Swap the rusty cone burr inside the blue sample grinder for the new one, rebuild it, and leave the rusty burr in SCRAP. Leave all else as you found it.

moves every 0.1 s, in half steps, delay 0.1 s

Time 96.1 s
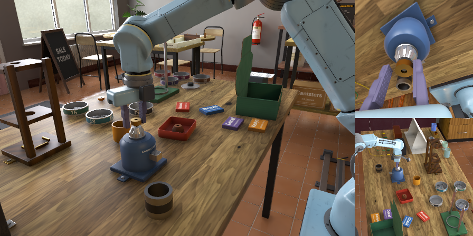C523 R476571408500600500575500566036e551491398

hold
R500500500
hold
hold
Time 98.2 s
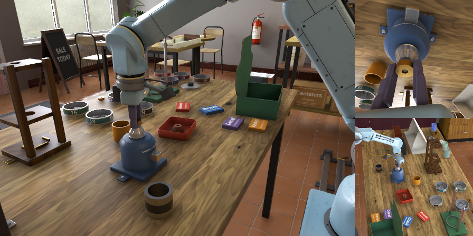C523 R472571403499600501474501403025e544488379

R495502502496612499500
R494502504496616499500
R496504505496616499500
R497504508496618499490
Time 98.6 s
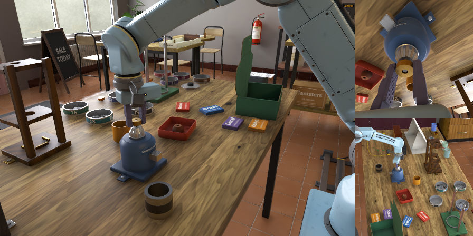C523 R470571405500600501411500455025e541490375

R499504508496618499500
R504504508496618499500
R504504508498616499500
R506504506498616499500
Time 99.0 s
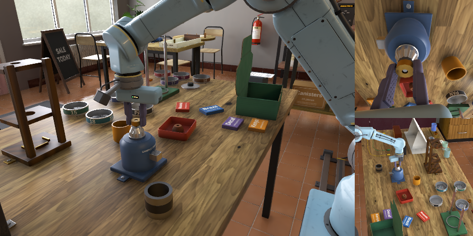C523 R471571407500600501408500540025e537491370

R509504505498616499500
R509504503498618499500
R510504501498616499500
R511506498498616499500
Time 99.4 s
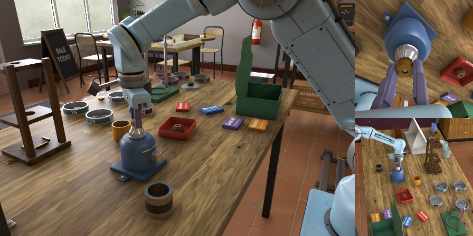C523 R473571409500600501471499596025e535493364

R510506497498614499500
R510506495498606499500
R508506494498594499500
R506506494498572499500
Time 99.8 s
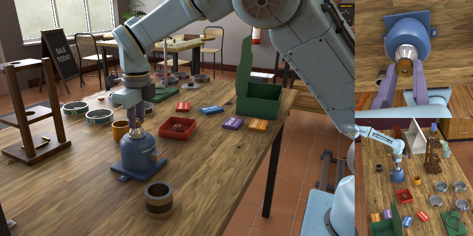C523 R475571408500600501550499587025e532495356

R504506495498550499500
R501506496498526499500
hold
hold
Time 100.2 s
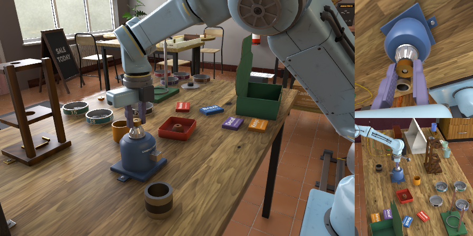C523 R476571408500600501575499567025e530497351

R500500500500500500500
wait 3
R500500500500500500511
hold
hold
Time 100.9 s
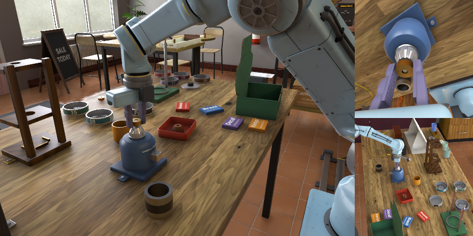C523 R476571408500600501575499566031e530497351

hold
R500500500500498500500
R501502503498486499500
R502504507498472499500
R499504510499446502500
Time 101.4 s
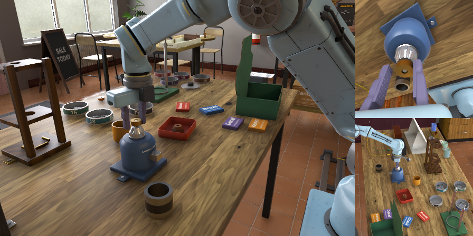C523 R476571408500600500572499570036e530497352

R491502507499422502500
R487500506500404500500
R484500503500394500500
R483498500499388502500
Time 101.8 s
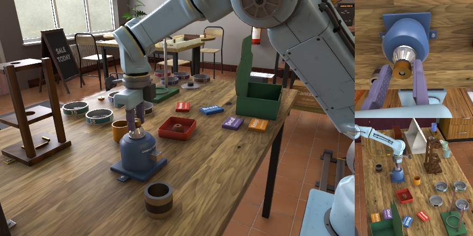C523 R475572410500600500526500596036e532495358

R484500497499386502500
R484498492502386501500
R486498491502388501500
R489500488500388500500
